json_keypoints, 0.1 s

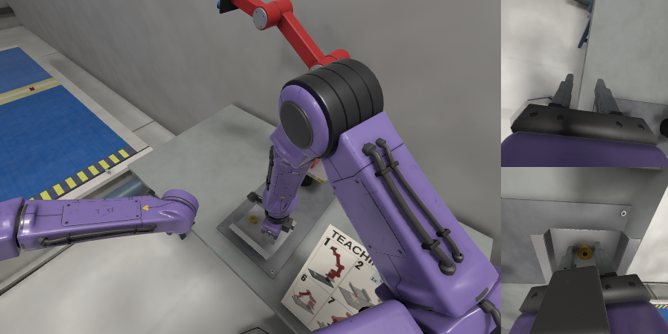R 404 -194 72, 0 0 -100, -69 72 0, 37. L 503 75 166, 49 13 -86, 50 -85 16, 42. Base. Head -18 48. Camera 125 -25 748, 64 -21 -74, -31 -95 0
{"right": {"points": [404.3, -193.1, 192.3, 423.8, -214.2, 72.3, 384.3, -172.9, 72.3]}, "left": {"points": [443.2, 59.1, 268.6, 518.1, 49.0, 170.4, 487.1, 101.5, 160.8]}, "base": [0.0, 0.0, 0.000], "head": [-0.315, 0.837]}

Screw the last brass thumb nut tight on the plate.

{"right": {"points": [404.1, -192.9, 192.2, 431.8, -200.2, 72.2, 376.4, -186.5, 72.1]}, "left": {"points": [443.2, 59.1, 268.6, 518.1, 49.0, 170.4, 487.0, 101.5, 160.7]}, "base": [-0.2, 0.0, 0.000], "head": [-0.312, 0.837]}
